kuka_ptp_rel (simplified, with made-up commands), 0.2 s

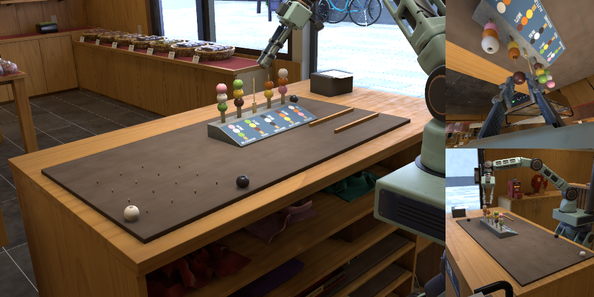R joints 24 47 -1 52 37 81 86, 685 -125 205, 27 52 -81, -89 46 0, 27. Torso joints 300. Base. Camera -357 881 468, 73 -58 -35, -63 -77 -5

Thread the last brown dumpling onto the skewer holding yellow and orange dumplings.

PTP_REL {A1 0.60, A2 0.09, A3 -0.01, A4 0.63, A5 0.03, A6 -0.21, A7 -0.92}
GRIP(21.6)
